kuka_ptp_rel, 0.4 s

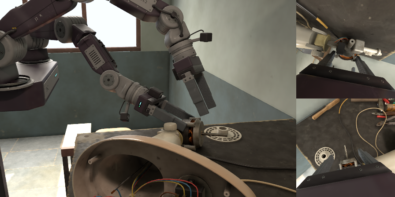R joints 10 48 70 -28 40 -140, 617 -364 125, 34 -37 -87, -55 -82 13, 94. L joints -51 75 59 32 -26 -16, 567 -338 73, 75 -56 -36, 55 83 -13, 77. Torso joints 662. Camera 331 -1040 374, 17 94 -30, 98 -18 0

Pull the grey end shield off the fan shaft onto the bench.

R: PTP_REL {A1 -0.28, A2 0.29, A3 7.18, A4 -5.17, A5 -6.31, A6 6.65}
L: GRIP(67.0)
